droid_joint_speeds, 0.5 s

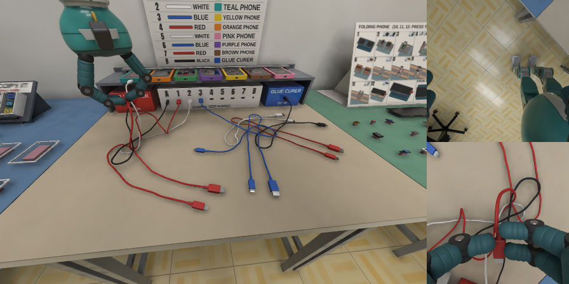R joints 87 49 -77 89 90 -83 -24, 498 -138 128, 0 0 -100, 13 99 0, 5, tips 0 -11 129, 12 9 130, -12 12 130. L joints -3 145 30 86 -36 101 -69, 346 331 490, 0 0 -100, 0 -100 0, 126, tips 0 75 145, 12 -74 147, -12 -74 147. Torso joints 486. Base. Head -46 39. Camera 168 -61 253, 54 -56 -63, -72 -70 0

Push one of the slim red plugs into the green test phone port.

[-0.13, 0.41, 0.05, -0.08, 0.06, -0.03, 0.28, 1.00, 0.000, 0.000, 0.000, 0.000, 0.000, 0.000, 0.000, 0.000, 0.000, 0.00, 0.00, 0.00, 0.00, 0.00, 0.00, 0.00, 0.00, 0.000, 0.000, 0.000, 0.000, 0.000, 0.000, 0.000, 0.000, 0.000, 0.000, 0.000, 0.000, 0.000, 0.00, 0.00]
